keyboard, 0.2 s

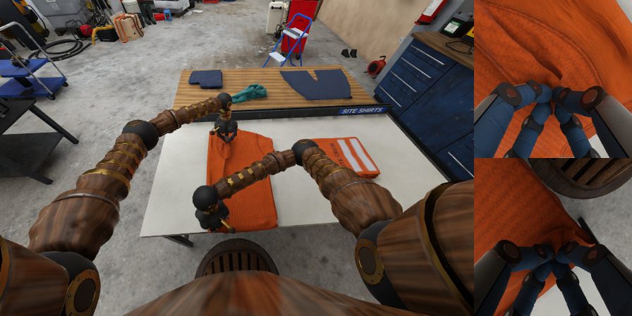R -100 768 183, 0 100 0, -100 0 -9, 0, tips 0 -13 178, 12 4 179, -1 7 180, -10 -2 177. L -65 765 678, 0 100 0, -100 0 -9, 4, tips 0 10 180, 14 -1 179, 1 -14 179, -13 -1 180. Base. Head -5 55. Camera 805, 0 82 57, 100 0 0

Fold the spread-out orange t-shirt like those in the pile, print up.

R> a6 f2 x1 L> a3 f3 x4
